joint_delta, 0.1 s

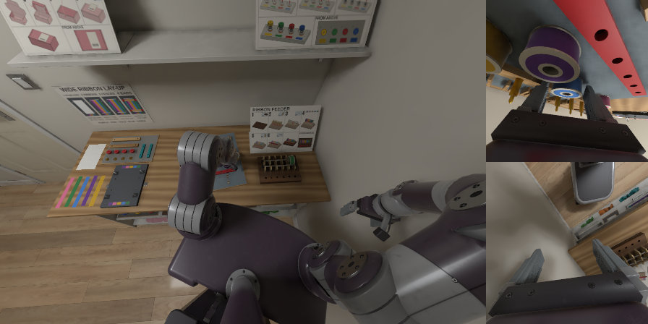R joints 31 -13 47 115 0 32 -31, 277 -319 308, 0 0 -100, 0 100 0, 94. L joints 9 52 78 31 -94 35 149, 452 377 31, 22 61 -76, -94 34 0, 66. Torso joints 853. Base. Head 21 59. Camera 6 24 913, 48 18 -86, 36 -93 0

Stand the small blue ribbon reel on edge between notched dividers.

R500500500500500500500500 L501508499494496499503500 B500500500
